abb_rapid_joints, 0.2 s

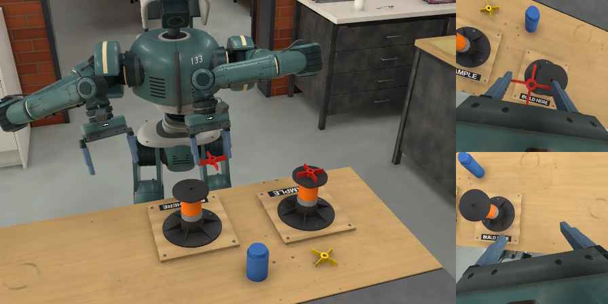R joints 70 57 -52 130 -105 93 42, 425 -192 216, 43 18 -88, 40 -92 1, 110. L joints 113 26 -98 113 -93 88 99, 445 71 228, 39 9 -92, 24 -97 1, 79. Torso joints 416. Base. Camera 1532 -49 921, -84 12 -53, 14 99 0
T_ROB_R: MoveAbsJ [69.7,57.4,-51.6,130.2,-105.0,93.3,41.7], vmax, fine, tool0;
T_ROB_R: g_MoveTo 110.0;
T_ROB_L: MoveAbsJ [112.9,26.2,-97.9,112.8,-93.3,87.8,99.4], vmax, fine, tool0;
T_ROB_L: g_MoveTo 78.9;
Set_torso [416.4];
Set_base [0.0,0.0,0.0];

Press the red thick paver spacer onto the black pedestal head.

T_ROB_L: MoveAbsJ [110.6,19.5,-97.7,108.0,-96.0,85.5,97.6], vmax, fine, tool0;
T_ROB_L: g_MoveTo 73.3;
Set_base [-0.1,0.0,0.0];
